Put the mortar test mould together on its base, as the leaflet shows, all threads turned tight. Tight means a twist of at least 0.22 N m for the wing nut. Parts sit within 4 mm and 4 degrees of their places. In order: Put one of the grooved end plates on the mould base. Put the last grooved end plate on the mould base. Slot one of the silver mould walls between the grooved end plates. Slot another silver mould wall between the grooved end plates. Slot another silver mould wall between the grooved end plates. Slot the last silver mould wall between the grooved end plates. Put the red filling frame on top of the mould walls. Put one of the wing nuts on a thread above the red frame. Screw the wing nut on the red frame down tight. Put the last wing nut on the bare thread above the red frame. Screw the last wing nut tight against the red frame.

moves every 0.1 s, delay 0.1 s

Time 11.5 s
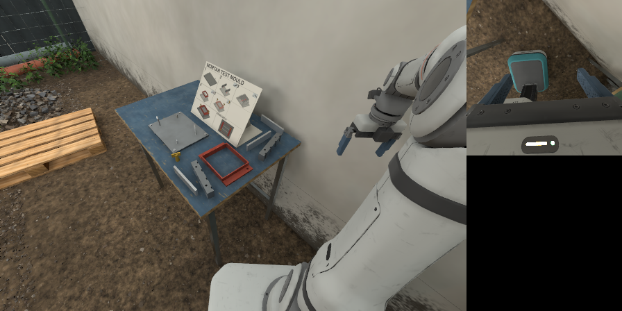C545 R600606359501600500600499496110e553516285 E502546

hold
B503500503
B510500512
B519500526
R499501502 B529501542
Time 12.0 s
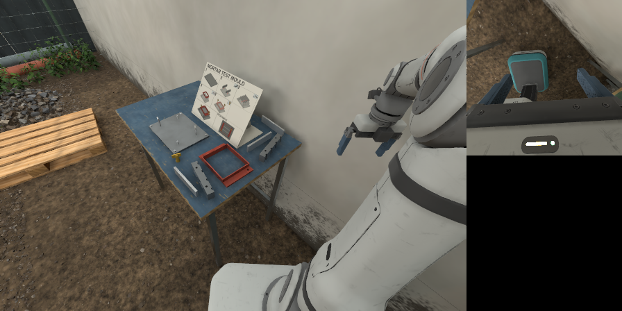C545 R600606359501600501600499496110e553516284 E502546

B538502556
R499500501 B545503568
B548503576
R499500501 B549504581
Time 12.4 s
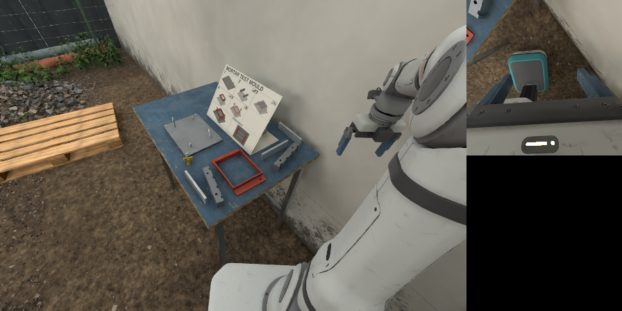C545 R600606359501600500600499496110e553516285 E502546

B548506582
B546507577
B540507569
B533509554
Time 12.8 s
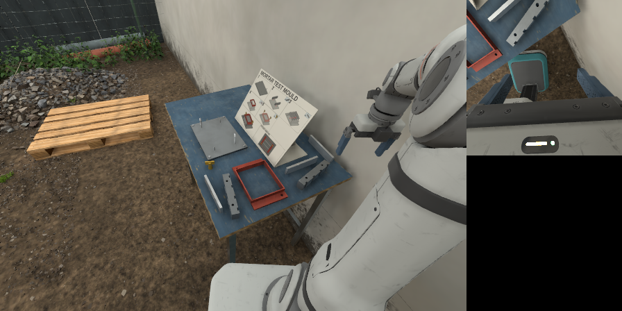C545 R600606359500600500600500496110e553516285 E502546

R500500499 B523510530
B512512509
R502499497
hold
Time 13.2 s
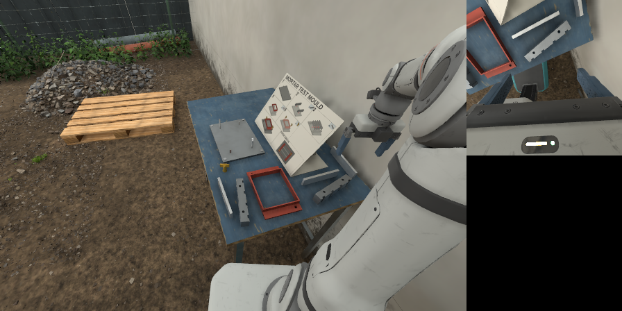C545 R600606359501600500600499496110e553516285 E502546

hold
hold
R500500500
hold
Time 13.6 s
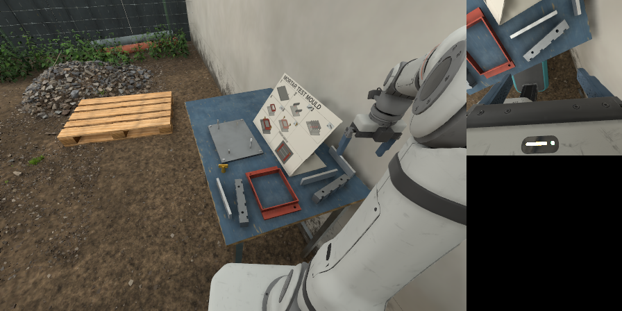C545 R600606359501600500600499496110e553516285 E502546

hold
hold
R484504498500499500460 B500500500
R466509496500499500460
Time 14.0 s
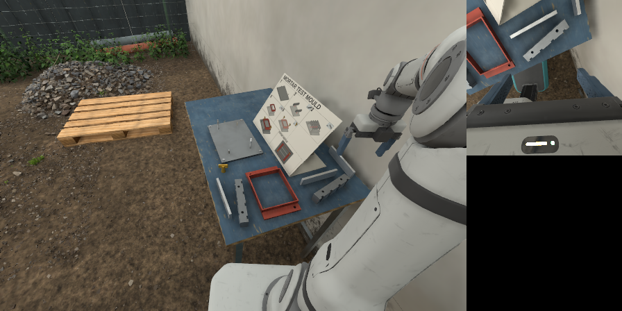C545 R598606359500600500600500496110e552515285 E502546

R451513496500498500460
R445514494500498500500
R443514493500498500500
R442516495500498501500
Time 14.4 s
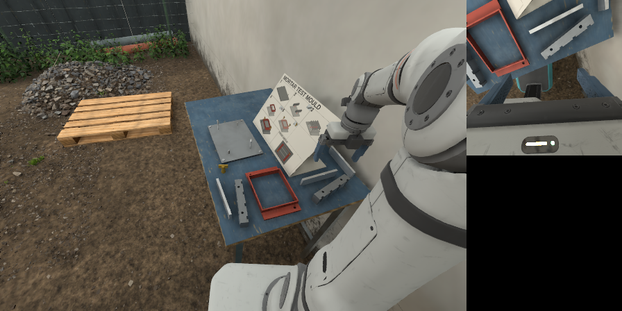C545 R577612357501600500600499499102e546514279 E502546

R442516494500497501460
R442515493500497501460
R441515494500497501465
R441516495
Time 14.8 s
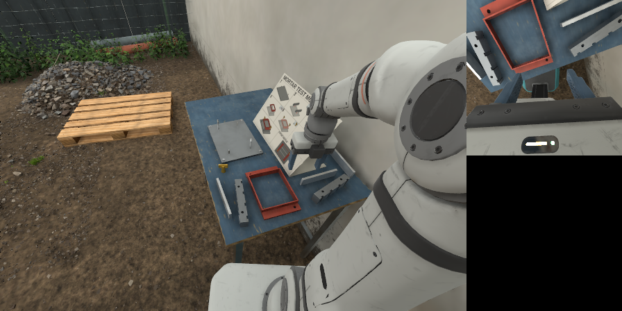C545 R553618355501600500600499503066e542513275 E502546

R442516494500498501500
R442516494500497501500
R443519494
R445523495500498501500
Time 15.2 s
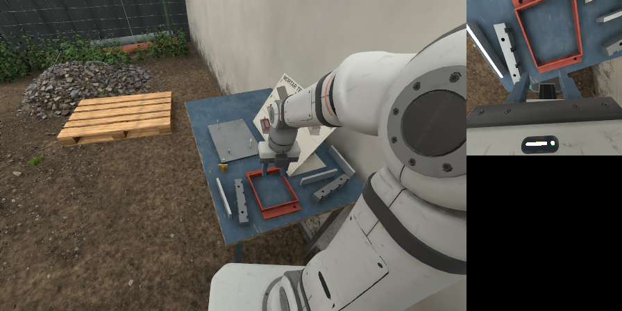C545 R529626352501600500600499506049e540514277 E502546

R450531496500497501500
R457537497
R471541497499498501500
R484538498
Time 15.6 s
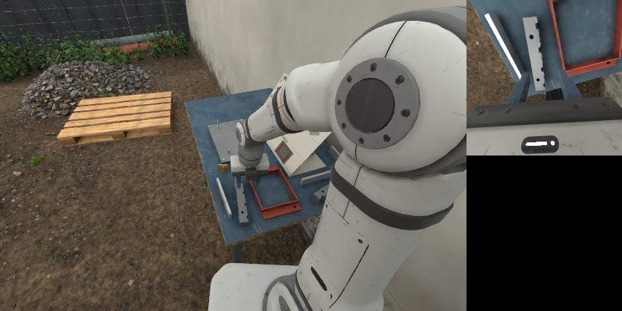C545 R512640351500600500600500509049e534516288 E502546

R494524500
hold
R500500500501500500500
hold
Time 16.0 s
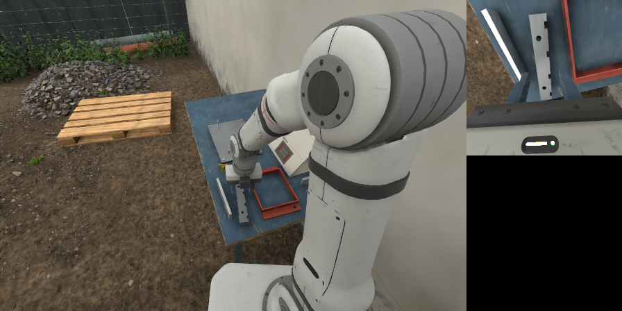C545 R510646351500600500600500510049e531517293 E502546

hold
R499516501
R498532501
R498539501
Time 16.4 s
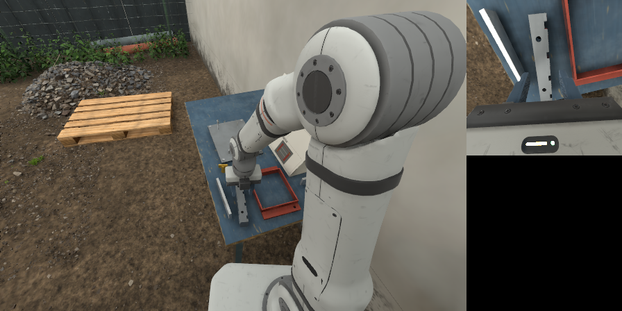C545 R510652351500600500600500510049e529519299 E502546

R499532501
R500522499
R500513499500499500460
R500506500500500500460
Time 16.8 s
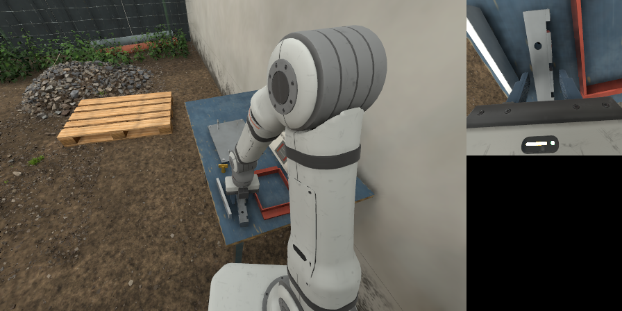C545 R510662351500600500600500510049e526523307 E502546

R500502500500500500460
R500500500500500500460
R500500500500500500465
hold
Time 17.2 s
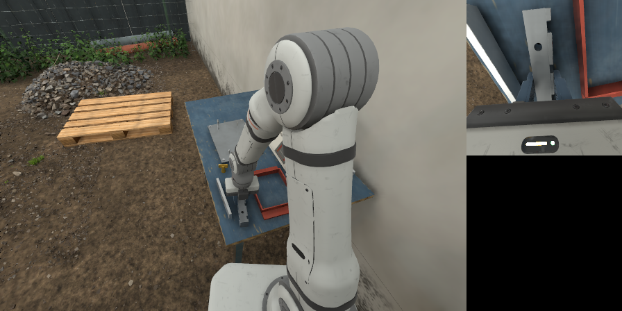C545 R510663351500600500600500510029e526524308 E502546

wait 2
R500483500
R500465501500498500500
R499448505501492501500
R500439509501484501500
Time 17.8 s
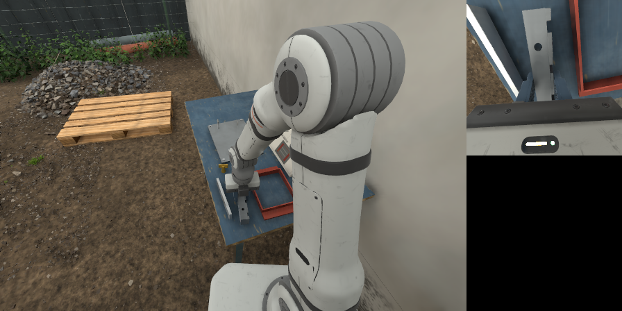C545 R510653351500600499599500514029e529519299 E502546

R499445523500477500500
R499457535500472500500
R499473546501470500500
R499481550501470501500
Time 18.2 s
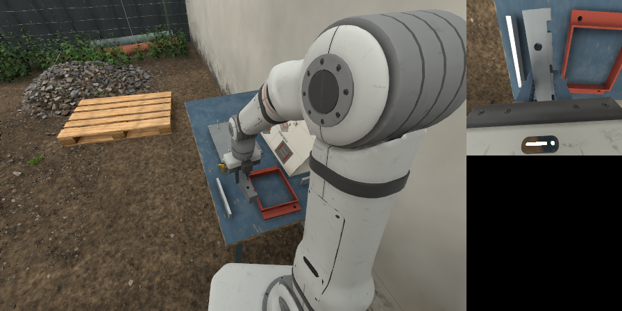C545 R510636364500600499587500550029e532518296 E502546

R500486551501470501500
R499489552501470501500
R499490552501471500500
R499490552501471500500
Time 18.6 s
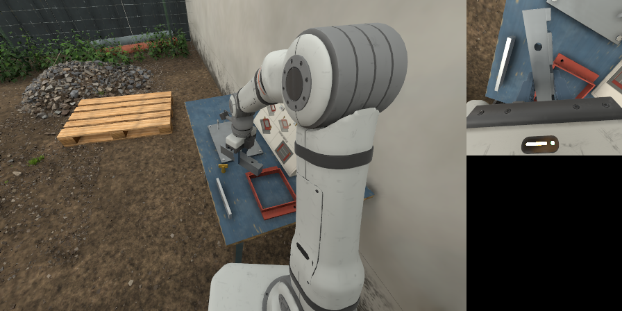C545 R509633388500600499553500585029e530524309 E502546

R499490551501470500500
R500490551501470501500
R499490552501470501500
R499491552501471500500
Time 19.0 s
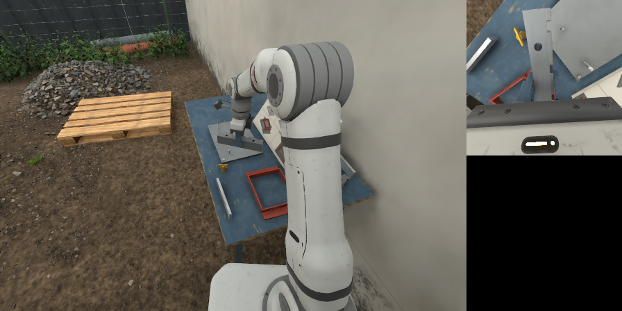C545 R509631406500600499518501598029e528533324 E502546

R499497551501471500500
R500505547501471500500
R500517536501475501500
R499524522500481500500
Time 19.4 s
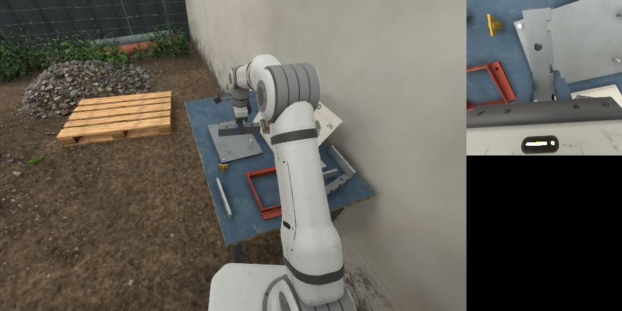C545 R509635425500600500478500597029e526546338 E502546

R499519509500490500500
R500508502501496500500
R500499498
R500496497
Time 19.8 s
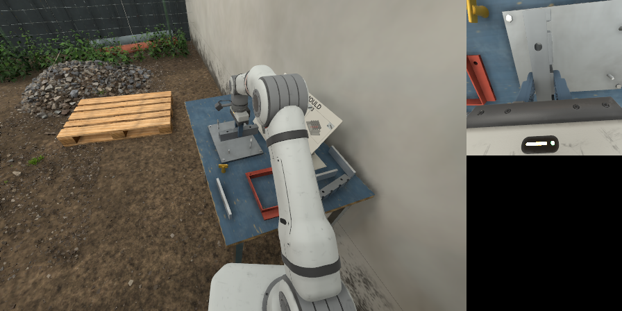C545 R509643428500600500468500595029e526550343 E502546

hold
R500495499
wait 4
R500493498
hold
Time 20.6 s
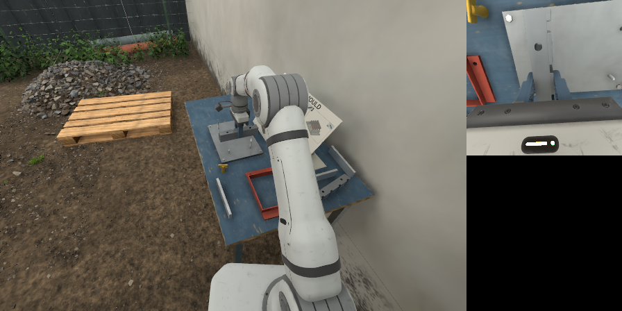C545 R509643428500600500468500595029e526550342 E502546

R500493498
hold
hold
R503495489
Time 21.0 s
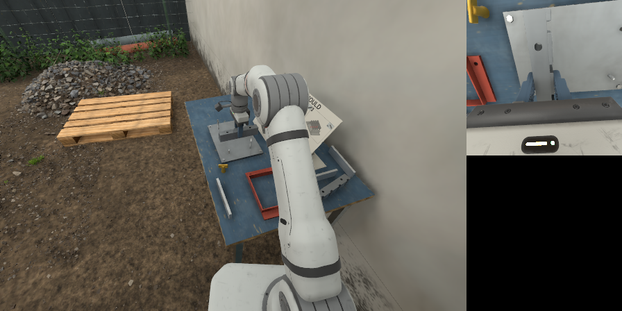C545 R509642427500600500468500595029e526550342 E502546

R505495481501501500500
R505495481
R503494489501500499500
R501497496
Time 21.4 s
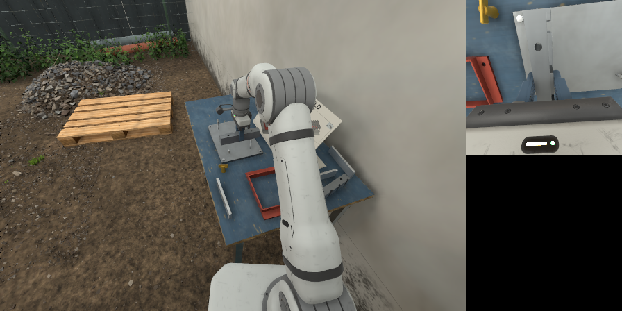C545 R510643422500600501469499595029e527545338 E502546

R500498498
R500500498
R500503499
R501504499
